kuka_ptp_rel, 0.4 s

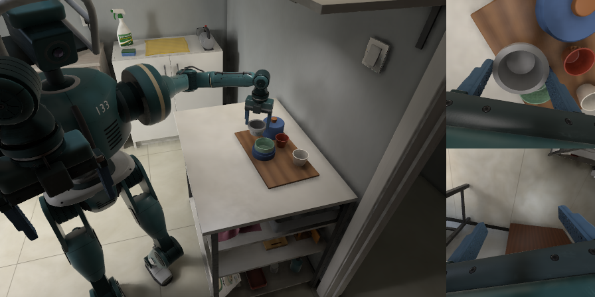R joints 116 27 -75 90 -64 115 -108, 404 -100 456, 0 0 -100, 0 100 0, 110. L joints -62 48 74 94 71 -97 -97, 109 665 121, 0 0 -100, 86 50 0, 81. Torso joints 384. Base. Camera 768 -99 812, -58 50 -64, 65 76 0

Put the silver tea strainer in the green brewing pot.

R: PTP_REL {A1 0.27, A2 -0.15, A3 0.06, A4 -0.43, A5 0.14, A6 0.25, A7 -0.13}
L: PTP_REL {A1 0.79, A2 -0.43, A3 -3.49, A4 -1.12, A5 -0.84, A6 3.16, A7 -0.32}
L: GRIP(70.8)
SET_torso({t1 20.9})
